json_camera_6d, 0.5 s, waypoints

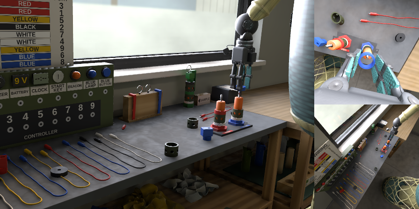R 330 -80 1399, -4 97 24, 72 -14 68, 41. Base. Camera 423, 5 -97 -24
{"arm": {"position": [0.330, -0.080, 1.399], "rotation": [-0.688, -0.206, 0.696, 0.724, -0.136, 0.676], "gripper": 0.041}, "base": [0.000, 0.000, 0.000]}

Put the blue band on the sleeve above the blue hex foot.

{"arm": {"position": [0.328, -0.037, 1.410], "rotation": [-0.689, -0.207, 0.695, 0.724, -0.136, 0.677], "gripper": 0.031}, "base": [0.000, 0.000, 0.000]}
